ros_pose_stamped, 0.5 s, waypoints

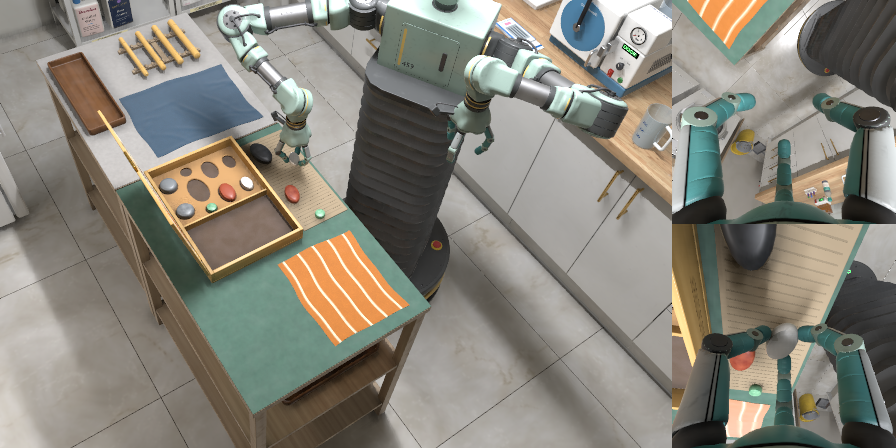R 309 -282 71, -1 1 -100, -67 74 2, 35, tips 0 -25 146, 22 13 146, -22 13 146. L 358 193 422, 0 0 -100, -64 -77 0, 73, tips 0 45 146, 39 -22 146, -39 -22 146. Base. Camera 1543 292 1604, -56 -19 -81, -42 90 9
right_pose: {position: {x: 0.3094, y: -0.2824, z: 0.0706}, orientation: {x: 0.360, y: -0.933, z: -0.008, w: 0.004}}
right_gripper: {position: 0.0349}
right_thumb: {thumb_x: 0.0000, thumb_y: -0.0250, thumb_z: 0.1463}
right_index: {index_x: 0.0216, index_y: 0.0130, index_z: 0.1456}
right_middle: {middle_x: -0.0224, middle_y: 0.0133, middle_z: 0.1458}
left_pose: {position: {x: 0.3583, y: 0.1934, z: 0.4215}, orientation: {x: -0.941, y: 0.338, z: 0.001, w: 0.000}}
left_gripper: {position: 0.0731}
left_thumb: {thumb_x: 0.0000, thumb_y: 0.0447, thumb_z: 0.1465}
left_index: {index_x: 0.0387, index_y: -0.0220, index_z: 0.1461}
left_middle: {middle_x: -0.0387, middle_y: -0.0220, middle_z: 0.1461}
base: {forward: 0.0000, left: 0.0000, turn_left: 0.000}

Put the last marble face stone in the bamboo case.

right_pose: {position: {x: 0.3686, y: -0.4438, z: 0.0850}, orientation: {x: 0.478, y: -0.876, z: -0.050, w: 0.030}}
right_gripper: {position: 0.0196}
right_thumb: {thumb_x: 0.0000, thumb_y: -0.0145, thumb_z: 0.1423}
right_index: {index_x: 0.0111, index_y: 0.0055, index_z: 0.1411}
right_middle: {middle_x: -0.0109, middle_y: 0.0058, middle_z: 0.1408}
left_pose: {position: {x: 0.3583, y: 0.1923, z: 0.4217}, orientation: {x: -0.941, y: 0.338, z: 0.001, w: 0.001}}
left_gripper: {position: 0.0737}
left_thumb: {thumb_x: 0.0000, thumb_y: 0.0450, thumb_z: 0.1465}
left_index: {index_x: 0.0391, index_y: -0.0221, index_z: 0.1461}
left_middle: {middle_x: -0.0391, middle_y: -0.0221, middle_z: 0.1461}
base: {forward: 0.0001, left: -0.0001, turn_left: 0.000}
